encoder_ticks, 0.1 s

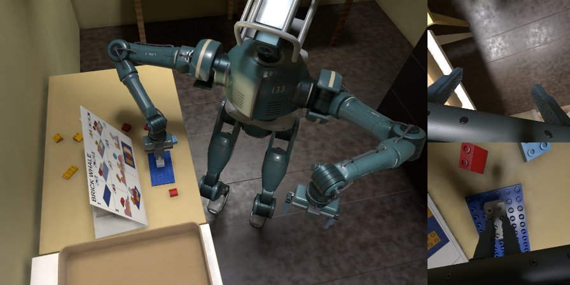R joints 65 87 -103 134 -121 65 -157, 254 -333 44, 1 -2 -100, -52 85 -2, 13. L joints 120 46 -104 92 110 -97 44, 476 247 352, 0 0 -100, 0 100 0, 110. Torso joints 353. Base. Camera 986 107 1292, -57 -16 -81, -33 94 4
2783,3034,879,3574,673,2789,267,13,3410,2574,860,3091,3304,946,2550,110,353,0,0,2048

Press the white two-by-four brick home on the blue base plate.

2765,3015,866,3548,654,2764,274,13,3408,2568,860,3085,3305,945,2549,110,352,0,0,2048
